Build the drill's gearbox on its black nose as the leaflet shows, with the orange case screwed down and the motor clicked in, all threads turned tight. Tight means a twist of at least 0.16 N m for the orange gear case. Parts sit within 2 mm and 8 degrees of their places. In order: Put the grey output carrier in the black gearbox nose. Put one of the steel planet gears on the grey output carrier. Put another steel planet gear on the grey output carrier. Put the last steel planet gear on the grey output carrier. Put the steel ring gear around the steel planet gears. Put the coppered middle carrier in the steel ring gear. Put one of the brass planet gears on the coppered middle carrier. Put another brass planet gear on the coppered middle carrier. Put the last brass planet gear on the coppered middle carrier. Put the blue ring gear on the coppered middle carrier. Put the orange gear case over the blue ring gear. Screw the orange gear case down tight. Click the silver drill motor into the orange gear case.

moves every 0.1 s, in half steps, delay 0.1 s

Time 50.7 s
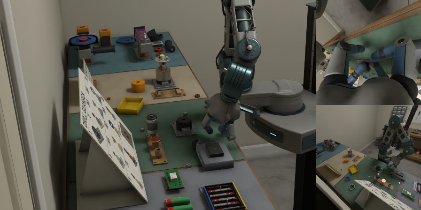C524 R536701640478587543411500454027t500474656i521500625m500520657r479500624e557594662

R488472493477498487500t500492501m500503500
R486470493473498486500t500492501m500503500
R481470493471496485500m500503500
R478474490471496485500m500503500
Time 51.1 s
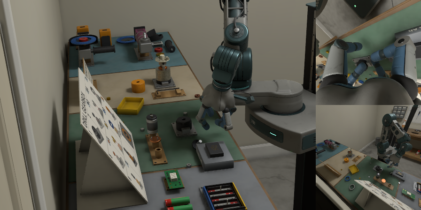C524 R533694638486596525412500453041t500463657i521500625m500523657r479500624e557593677

R477482487472498483500m500503499
R475488487472498483500m500503499
R471494485469498485500m500503499
R469498485469498485500m500504500
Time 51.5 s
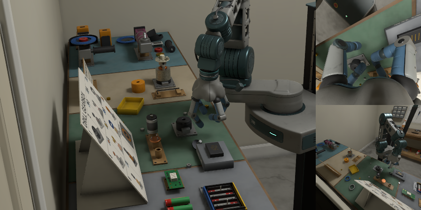C524 R528691634498600504413500451046t500461658i521500625m500527657r479500624e559593688

R468502484472498483500m500504500
R466506481472498483500m500505501
R468508482470498483500m500505501
R471510485471498485500m500505501e460508498
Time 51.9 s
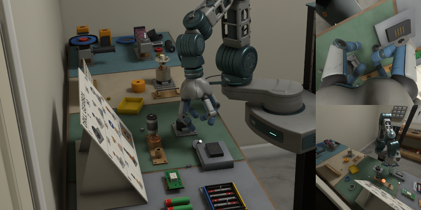C524 R522691630510598484414500449051t500461658i521500625m500531657r479500624e557593688

R475510487473498486500m500505500
R484512490477500487500m500505500
R491514495481500489500m500504500
R497514497486500493500
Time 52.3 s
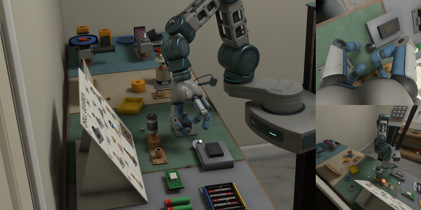C524 R517694627520592467414500449057t500461658i521500625m500537657r479500624e549595687

R498512499491500495500
R500508500495500496500
hold
hold
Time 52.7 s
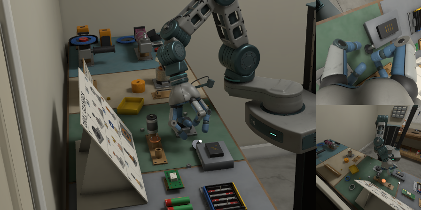C524 R517696626523589461414500448058t500461658i521500625m500539657r479500624e545596687

hold
hold
R504506495502496501500
R507512488502492501500
R506518483503490503500
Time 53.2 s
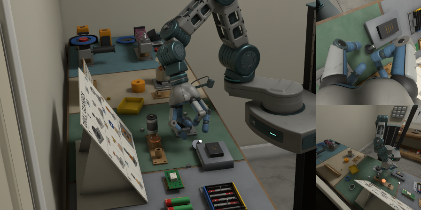C524 R517696627523589461414500448058t500461658i521500625m500539657r479500624e545596687

R505520485503490503500
R507522488504492501500
R505526491502496501500
R504524495
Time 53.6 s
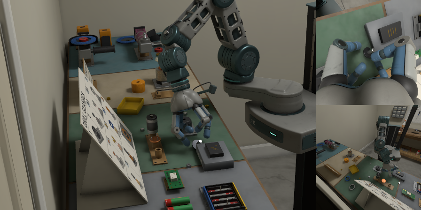C524 R519700624525590465418500442058t500461658i521500625m500539657r479500624e542597683

R503518499
R500510500
hold
hold
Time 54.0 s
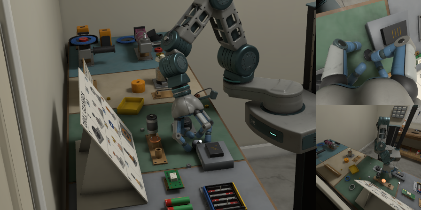C524 R519704623525591466419500441058t500461658i521500625m500539657r479500624e540598681

hold
R499502502
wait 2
Rt500506501m500497501
Rt500504502
Rt500504502
Rt500506500m500496500
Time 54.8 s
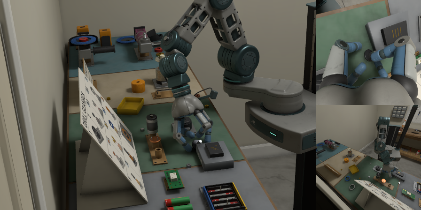C524 R520704623525590466419500441054t500463659i521500625m500537658r479500624e540598681

Rt500509498m500496499
Rt500513496
Rt500513496
Rt500508496
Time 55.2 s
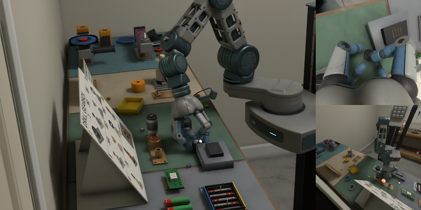C524 R519704623525591466419500441040t500473657i521500625m500532657r479500624e540598681

Rt500498500
Rt500491502
Rt500489503m500501501
Rt500493502
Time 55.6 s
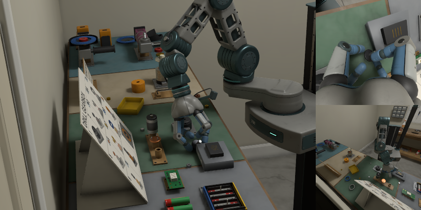C524 R519704623525591465419500441039t500474656i521500625m500532657r479500624e540598681

Rt500497501
Rt500504501m500497501
R500502500
Rt500504501
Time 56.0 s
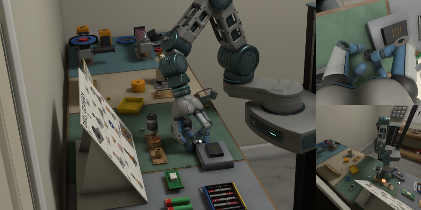C524 R519704623525591466419500441044t500469658i521500625m500532658r479500624e540598681

Rt500502501
hold
Rm500499500
Rt500499500
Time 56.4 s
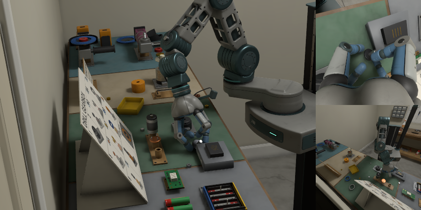C524 R519704623525591466419500441039t500472659i521500625m500530659r479500624e540598681

hold
hold
hold
hold
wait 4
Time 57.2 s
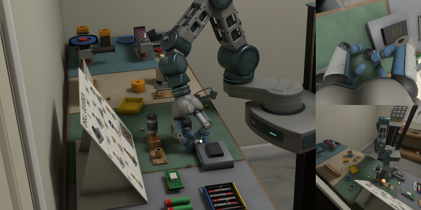C524 R519704623525591466419500441040t500471659i521500625m500530659r479500624e540598681

R501502498
R501498498
hold
hold
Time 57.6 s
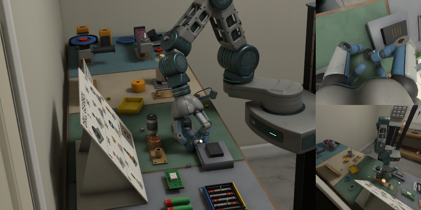C524 R519704623525591466419500441040t500471659i521500625m500530659r479500624e540598681

hold
Rt500507499m500495499
hold
hold
Rt500504498m500496500
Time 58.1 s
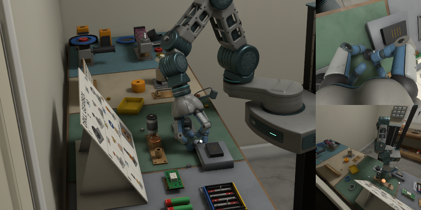C524 R519704623525591466419500441034t500476659i521500625m500529659r479500624e540598681

Rt500506497
Rt500507496
Rt500508496m500494498
Rm500493498
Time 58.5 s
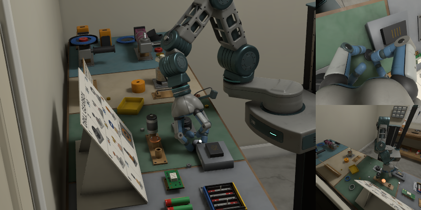C524 R519704623525591466419500441033t500478657i521500625m500530660r479500624e541598681

Rt500507498
hold
hold
hold
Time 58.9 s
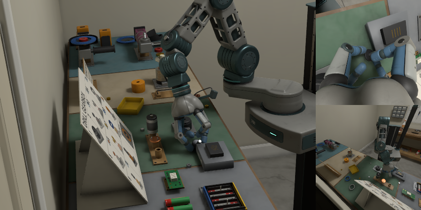C524 R519704623525591466419500441032t500479657i521500625m500530660r479500624e541598681

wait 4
R499494502
R499488504
R498484506
R497484508
